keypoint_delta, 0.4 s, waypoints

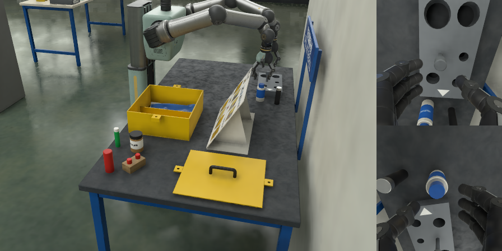R 432 760 1926, -2 100 0, -96 -2 28, 57, tips 0 -39 145, 23 37 147, 0 36 146, -23 37 146. L 509 759 2124, 0 100 0, 98 0 -21, 49, tips 0 34 145, 23 -33 146, 0 -33 146, -23 -33 146. Base. Camera 912, 0 49 87, 100 -1 0

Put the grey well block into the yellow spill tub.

R502503501506500499497501501t500500500i500500500m500500500r500500500 L502503499506499499498500501t500500500i500500500m500500500r500500500 B500500500
